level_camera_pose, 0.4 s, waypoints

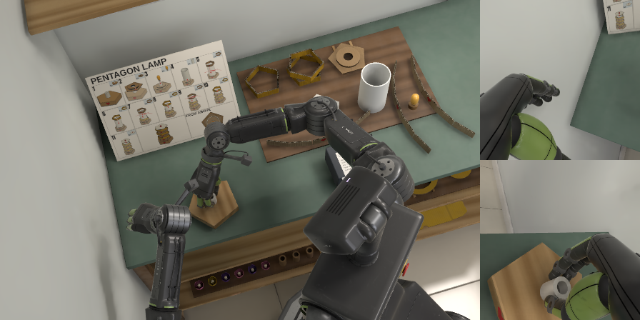R -244 1679 748, -2 100 0, -47 0 -89, 18, tips 15 29 124, 24 60 125, 5 62 125, -10 43 56, -22 42 51. L -358 1495 593, 0 100 0, 87 0 -49, 96, tips 15 12 123, 21 -106 124, 4 -106 125, -13 -107 122, -28 -104 102. Base. Camera 1740, -8 88 46, 100 9 0
R439920437498600500453500411018t500500500i500500500m500500500r500500500l500500500 L411874398500600500587500451096t500500500i500500500m500500500r500500500l500500500 B500500500

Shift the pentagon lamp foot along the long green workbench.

R439919437499600500453500411003t502524492i498489496m500488495r500499500l501500500 L410874398
